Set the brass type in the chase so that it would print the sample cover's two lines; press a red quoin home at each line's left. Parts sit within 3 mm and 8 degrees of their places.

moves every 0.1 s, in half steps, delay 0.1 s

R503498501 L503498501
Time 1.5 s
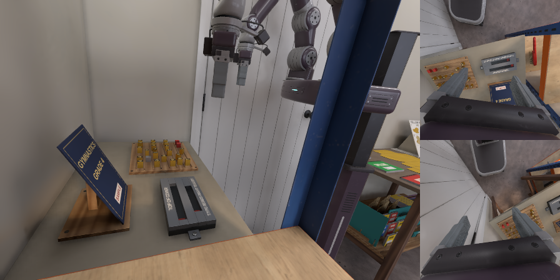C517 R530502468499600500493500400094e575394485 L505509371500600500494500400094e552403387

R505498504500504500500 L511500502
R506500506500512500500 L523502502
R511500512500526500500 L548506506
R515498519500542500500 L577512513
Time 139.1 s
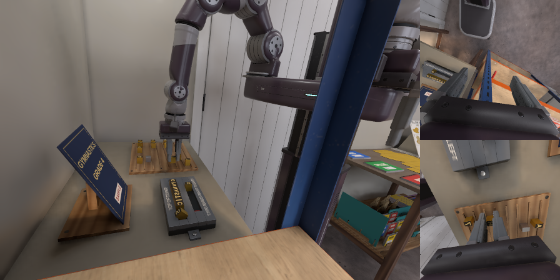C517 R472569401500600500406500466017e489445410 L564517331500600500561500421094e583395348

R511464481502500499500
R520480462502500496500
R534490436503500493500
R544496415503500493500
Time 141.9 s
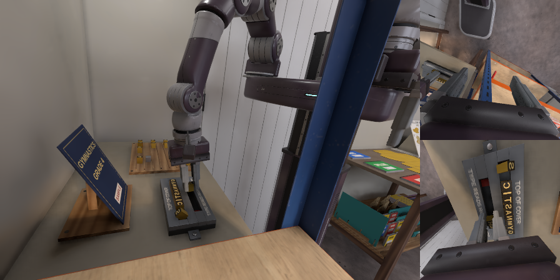C517 R492570360512599504406513467017e505451384 L565517331500600500561500421094e583394348

R494504499498500504500
R498504501497500509500
R498504501495500513500
R499504503495500513500
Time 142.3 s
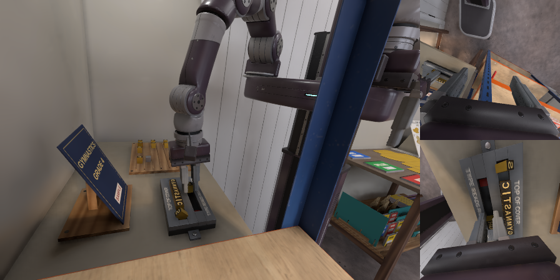C517 R492571360507600503406508467017e505452384 L565517331500600500561500421094e583395348

R499504503495500513500
R501504504
R499502503
hold
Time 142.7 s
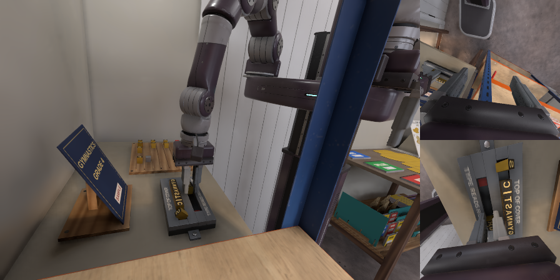C517 R492572360500600500406500467017e507451383 L565517331500600500561500421094e583395348

hold
R501498502
hold
hold
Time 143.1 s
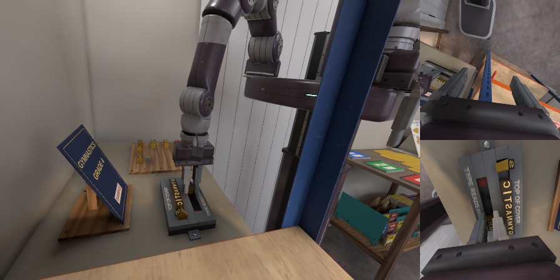C517 R492572360500600500406500467017e507451383 L565517331500600500561500421094e583395348

hold
R499498503500500500510
R499498503500500500506
hold
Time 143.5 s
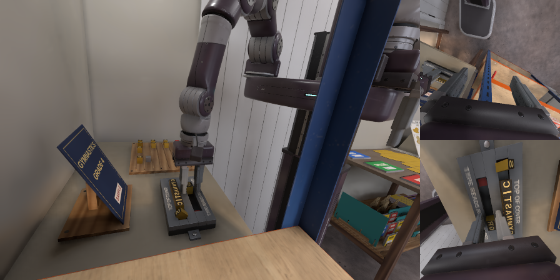C517 R492572360500600500406500467025e507451383 L565517331500600500561500421094e583395348

hold
R501496502
R501486502
R501472504
R496460508
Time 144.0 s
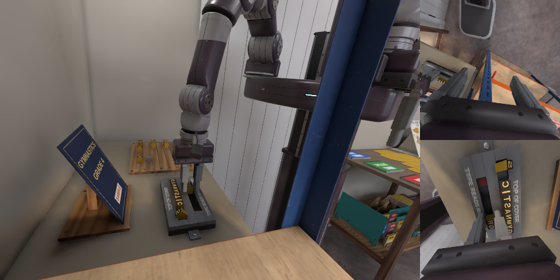C517 R491570360500600500406500467023e507450384 L565517331500600500561500421094e583395348

R487458513500500500505
R469472529500502500500
R449490542500504500500
R432498556500504500500
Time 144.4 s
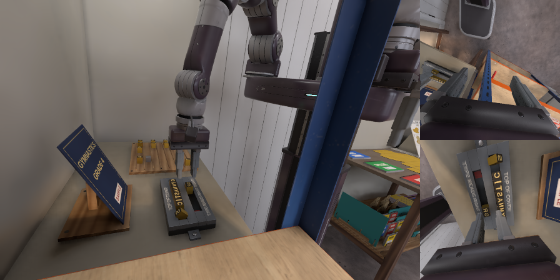C517 R486563364500600500405500468028e506443387 L565517331500600500561500421094e583395348

R421500565500504500500
R417500570501506502500
R416498572501506502500
R416498572501506502500
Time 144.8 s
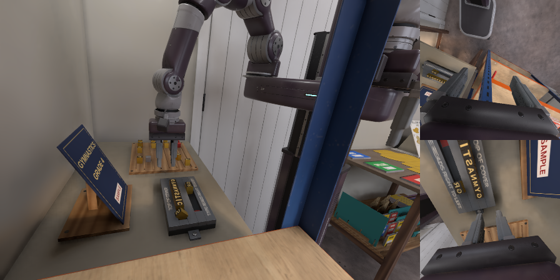C517 R469563379500600500404500472028e495443397 L564517331500600500561500421094e583395348

R414498570501506502500
R418500568501504502500
R423500562501504502500
R442504549501504502500
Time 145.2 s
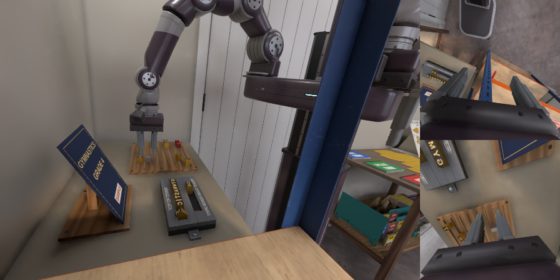C517 R449563395501600499403500476028e482447411 L564517331500600500561500421094e583395348

R460508534
R480508516
R494506506
hold
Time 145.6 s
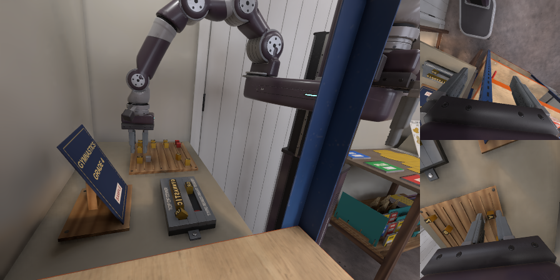C517 R443565400500600500403500477028e479449414 L564517331500600500561500421094e583395348

hold
hold
R503510501500502500500
R504522502
R504526502
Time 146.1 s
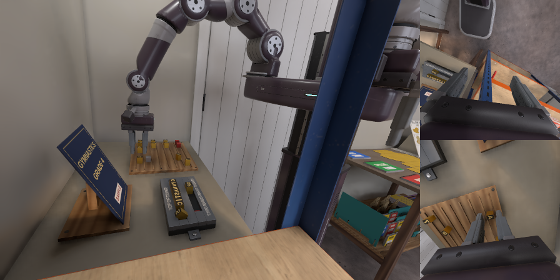C517 R443566400500600500403500477028e479451414 L565517331500600500561500421094e583395348

R501526502
R501520502
R501512502
R502506499
